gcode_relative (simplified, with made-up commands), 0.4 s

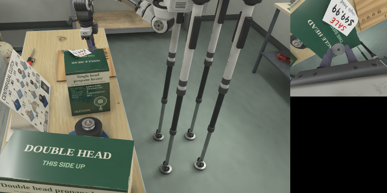R 625 165 350, -13 -4 -99, -15 -99 6, 41. Base. Camera 556 1378 1035, -14 -76 -64, -99 13 6

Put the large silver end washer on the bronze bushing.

G91 G1 X7.8 Y96.0 Z-1.0 A0.6 B-1.9 C5.1 S29.7
